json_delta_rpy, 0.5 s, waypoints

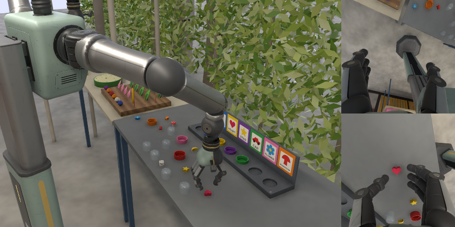R 325 -546 61, -4 2 -100, -80 60 4, 42, tips 0 -31 145, 23 28 146, 0 29 147, -23 29 147. L 299 261 460, -1 -1 -100, 1 -100 1, 126, tips 0 76 145, 23 -74 147, 0 -74 147, -23 -74 147. Base. Camera -398 -1148 780, 61 67 -43, 73 -68 -2

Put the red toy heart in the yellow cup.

{"right": {"position": {"x": 0.4, "y": -0.6, "z": -7.6}, "rotation": {"roll": -0.6, "pitch": -0.1, "yaw": 0.5}, "grip": 0.28, "thumb": {"thumb_x": 0.0, "thumb_y": 4.0, "thumb_z": 0.0}, "index": {"index_x": 0.0, "index_y": -4.0, "index_z": 0.0}, "middle": {"middle_x": 0.0, "middle_y": -4.5, "middle_z": 0.0}, "ring": {"ring_x": 0.0, "ring_y": -4.5, "ring_z": 0.0}}, "left": {"position": {"x": -0.3, "y": -0.1, "z": 0.1}}, "base": {"forward": 0.0, "left": 0.2, "turn_left": 0.0}}
